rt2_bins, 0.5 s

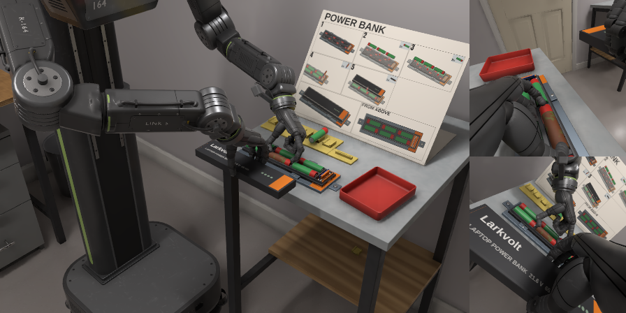R 456 19 88, 0 0 -100, 0 100 0, 52, tips 12 8 105, 17 72 105, 3 72 105, -11 73 102, -23 67 91. L 445 167 29, 1 -53 -85, -100 -1 -1, 38, tips 14 -5 97, 13 -73 97, 5 -36 57, -8 -34 51, -18 -33 46. Base. Camera 1063 -642 708, -57 60 -56, 73 68 -2

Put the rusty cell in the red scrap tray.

0 128 128 128 128 128 128 138 128 128 128 128 128 128 128 128 128 128 128 128 128 128 128 129 128 151 128 128 129 186 128 126 128 128 130 128 128 127 126 128 127 126 128 127 127 128 128 128
